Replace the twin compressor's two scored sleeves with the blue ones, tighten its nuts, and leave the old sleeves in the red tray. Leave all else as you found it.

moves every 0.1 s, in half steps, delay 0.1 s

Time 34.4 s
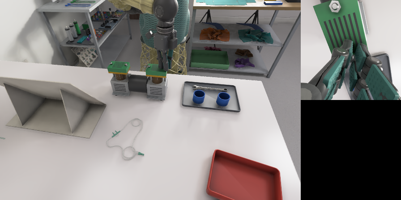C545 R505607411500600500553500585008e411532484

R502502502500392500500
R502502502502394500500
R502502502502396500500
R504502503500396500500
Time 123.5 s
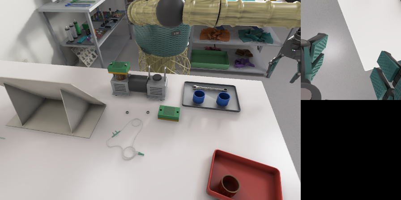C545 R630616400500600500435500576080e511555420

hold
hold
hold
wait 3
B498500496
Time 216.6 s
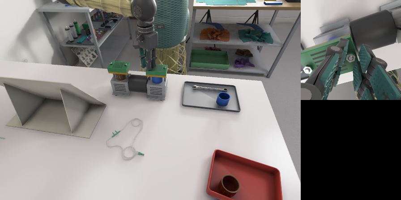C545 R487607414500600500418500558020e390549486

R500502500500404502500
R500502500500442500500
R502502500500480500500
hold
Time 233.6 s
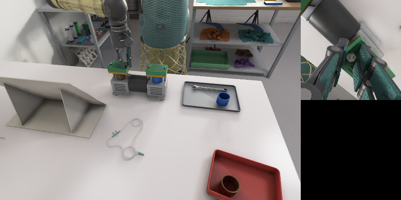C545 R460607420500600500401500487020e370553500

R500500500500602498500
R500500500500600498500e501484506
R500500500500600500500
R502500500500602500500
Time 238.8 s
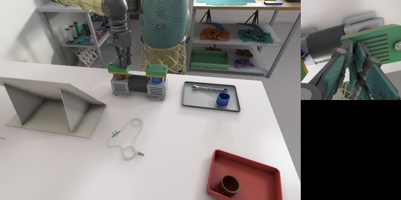C545 R460607420500600499415501552008e371550501

R502502502500398500500
R502502502500398500500
R502502502500398500500
R504502503500400502500e497526491
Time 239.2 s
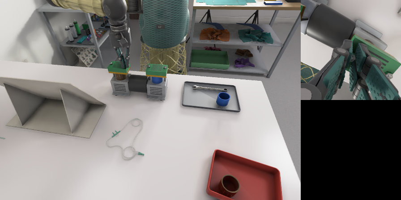C545 R460607420500600500402500479008e370554500

R504502503500418502500
R502502502502458500500
R502502502502488500500
hold
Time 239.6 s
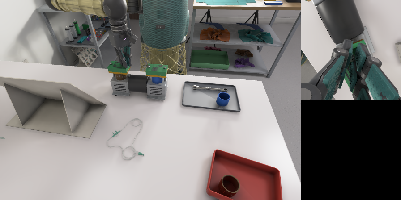C545 R460606420500600500423500436008e369557499

hold
R502502502500500500512
hold
hold
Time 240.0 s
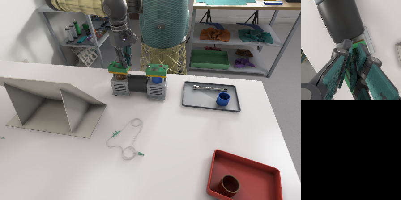C545 R460607420500600500423500436019e369557499

hold
R502500500500520500500
R502500500500560500500
R502498500500590500500
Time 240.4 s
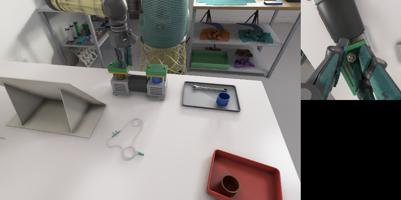C545 R460607420500600500416500446020e370556499

R502498500500600498500
R500498500500600498500
R500500500500600500500e503484505
R500498500500600500500
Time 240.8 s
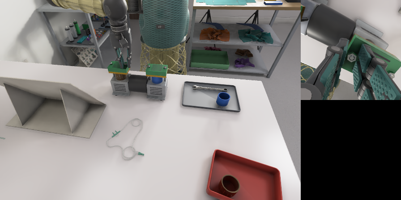C545 R460607420500600500402500518020e370551500

R502500500500600500500
R500498500500600500500
R500498500500602500500
R500500500500602498500
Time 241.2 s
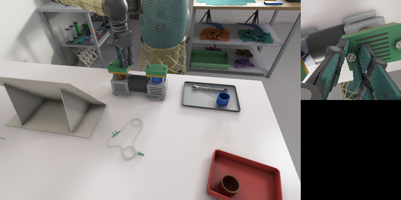C545 R461607420500600500441500581020e372546501

R500498500500602498500
R500498500500604500500e507478505
R502498500500606500500
R502500500500606500500
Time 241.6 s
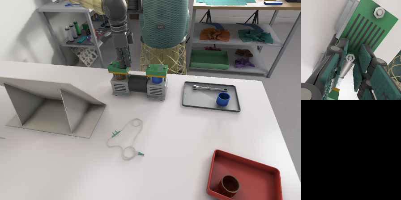C545 R460607420500600500516500599020e374540503

R500500500500606500500
R500498500500604500500
R500498500500606500500
R502498500500606500500
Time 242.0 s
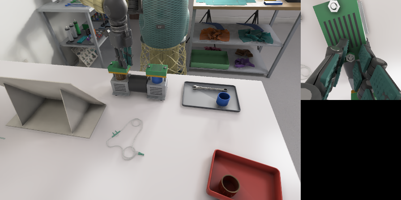C545 R460607420500600500582500557020e377533505

R502498500500606500500e513470508
R500498500498604500500
R500500502500606500500
R502500500500606500500
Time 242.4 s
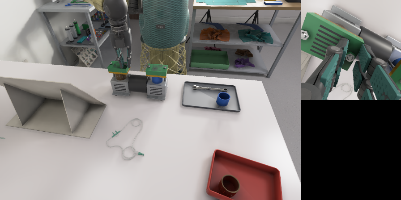C545 R460607420500600500598500480020e380526507

R502498500500604500500
R500498500500604500500
R500498500500606500500
R502498500500602500500
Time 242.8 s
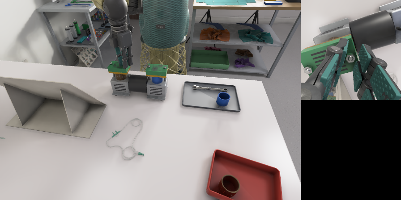C545 R460607420500600501553501415020e387517509

R502498500498566500500
hold
R498500500
hold
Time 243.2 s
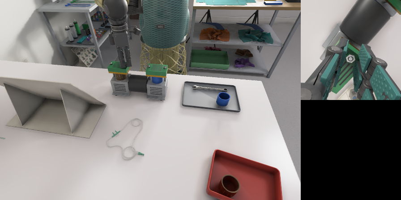C545 R461607420500600500516500401020e389513510

R502500500500500500480
hold
hold
hold
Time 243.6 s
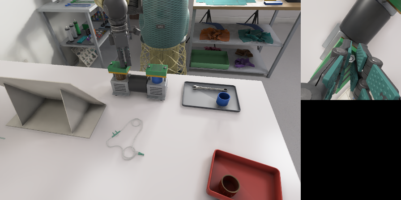C545 R460607420500600500516500401008e389513511

R502500500500480500500
R502500500500438500500
R502500500500406500500
R502500500500394500500
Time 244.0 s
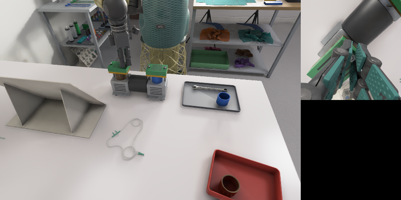C545 R460607420500600500546500411008e385518509

R502500500500392500500
R502500500500394500500e472548485
R502500500500394500500
R502500500500394500500
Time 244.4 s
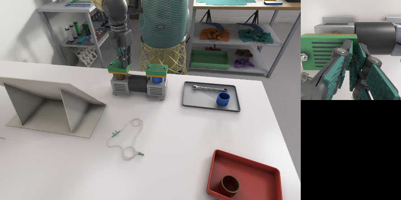C545 R460607420500600500596500471008e380527507

R502500500500394500500
R502500500500394500500
R502500500500394500500
R502500500500394500500
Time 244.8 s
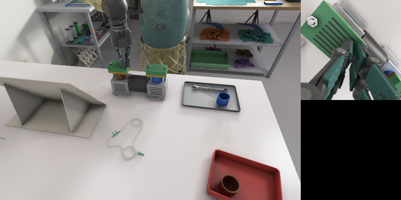C545 R460607420500600500587500549008e376534505

R502500500500394500500
R502500500500392500500
R502500502500394500500e487536490
R502500502500394500500
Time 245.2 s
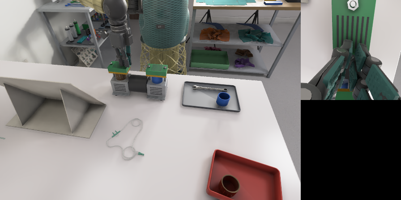C545 R460607420500600500524500597008e373541503

R502500502500396500500
R502500500500398502500
R502500500500398502500
R502500502500400500500
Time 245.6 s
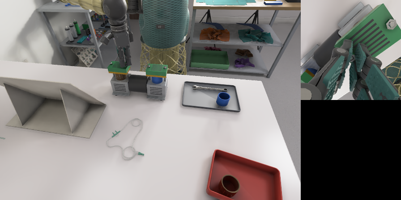C545 R460606420500600500448500586008e371547501

R502500502500400500500
R502502502500400500500e495528491
R502502502500400500500
R502502502500400500500
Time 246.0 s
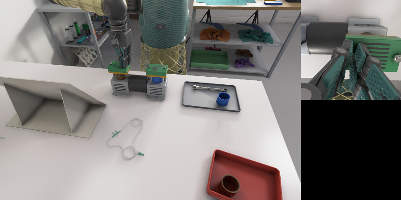C545 R460606420500600500403500526008e370552500

R502502502500400502500
R504502503500398502500
R502502502502404502500e499522492
R502502502502438500500
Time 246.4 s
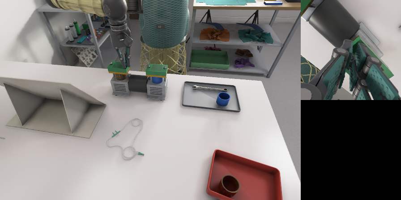C545 R460606420500600499412500452008e370556499

R502502502500478500500
R502502502500496500500
hold
R502502502502500500512
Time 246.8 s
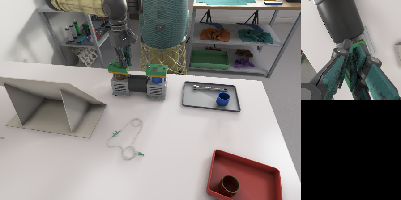C545 R460606420500600500423500436008e369557499

hold
R502500500500502500500
hold
R502500500500506500500
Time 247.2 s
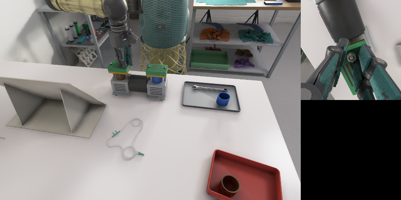C545 R460607420500600500423500436020e369557499

R502500500500538500500
R502500500500578500500
R500498500500596500500
R500498500500600500500e501486504
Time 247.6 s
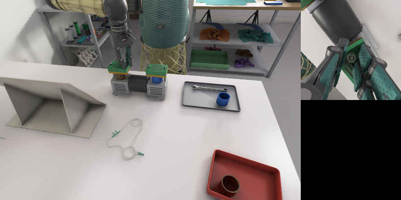C545 R461607420500600500404500471020e370554499

R500500500500602500500
R500500500500602498500
R502498500500600498500
R500498502500600500500
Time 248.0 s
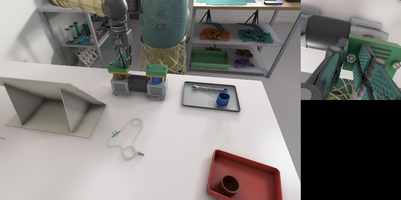C545 R460607420500600500411500546020e371550500

R500500500500600500500
R500498500500600500500
R500498500500602500500e505480505
R502498500500604500500
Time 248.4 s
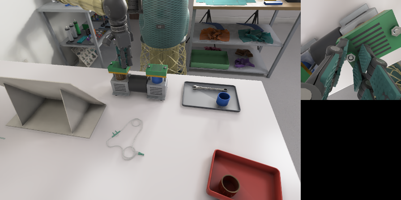C545 R460607420500600500468500595020e372544502

R502500500500604500500
R500498500500604500500
R502498500498606500500
R500498500500606500500
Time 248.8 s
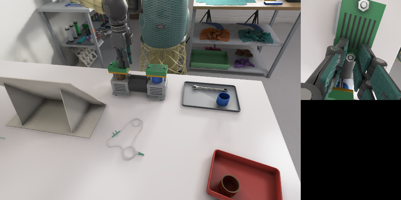C545 R460607420500600500545500589020e374538504

R500500500500606500500
R500498500500606500500
R502498500500606500500e511474510
R502498500500606500500
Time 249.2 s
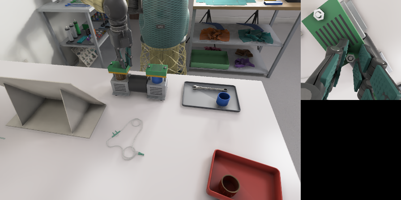C545 R460606420500600500596500529020e378531505

R500500500498604500500
R500498500498604500500
R502498502500606498500
R502500500500606498500
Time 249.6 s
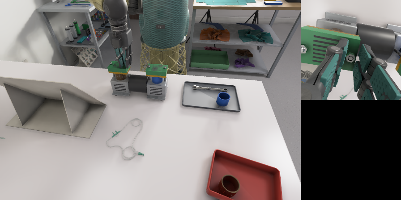C545 R460607420500600500587500451020e382523508

R500498500500604500500
R500498500500606500500
R500498500500586500500
R500500500500544500500
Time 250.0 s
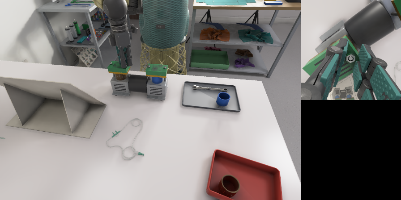C545 R461607420500600500527500404020e388515510

R500500500
hold
R502498500500498500480
hold
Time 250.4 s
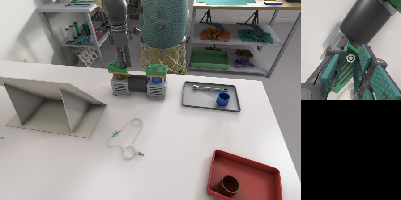C545 R460607420500600500516500401020e388514510

R500500500
hold
R502500500500496500500
R502500500500460500500
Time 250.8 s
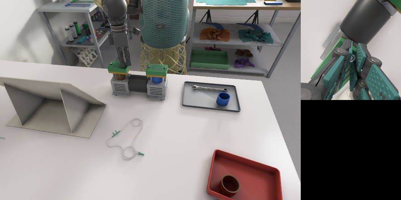C545 R460607420500600500517500401008e388514510

R502500500500418500500
R502500500500398500500
R502500500500394500500
R502500500500394500500
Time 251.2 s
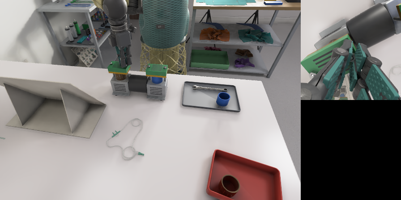C545 R460606420500600500570500428008e383522508

R502500500500392500500
R502500500500394500500
R502500500500394500500e478542488
R502500500500394500500
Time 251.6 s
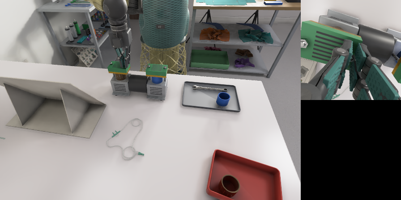C545 R460606420500600500600500501008e378530506

R502500500500394500500
R502500500500394500500
R502500500500392500500
R502500502500392500500
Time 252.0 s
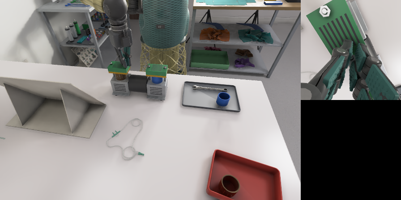C545 R460606420500600500569500573008e375537504

R502500502500396500500
R502500502500394500500e487536490
R502500500500394500500
R502502500500396500500
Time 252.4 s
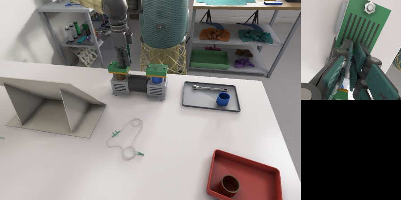C545 R460606420500600500494500600008e372544502

R502502502500398500500
R502502502500400500500
R502502502500400500500
R502502502500400502500
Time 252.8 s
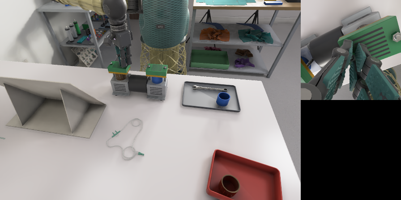C545 R460606420500600500426501567008e371549501

R502502502500400502500e498528490
R502502502502400500500
R502502502502400500500
R502502502500400500500
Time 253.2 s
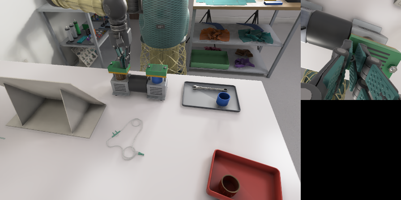C545 R460606420500600500400500498008e370554499

R502502502500398500500
R502502502500418500500
R502502502500460500500
hold
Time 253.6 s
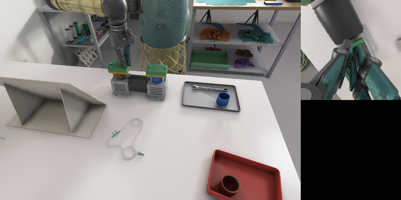C545 R460606420501600500422500438008e369557499

hold
R502502502500500500512
hold
hold
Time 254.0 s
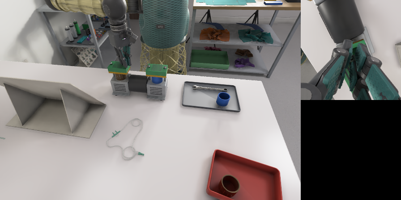C545 R460606420501600500423500436014e369557499

R502500500
R502500500502506500500
R502498500502538500500
R502498500500578500500e502490502
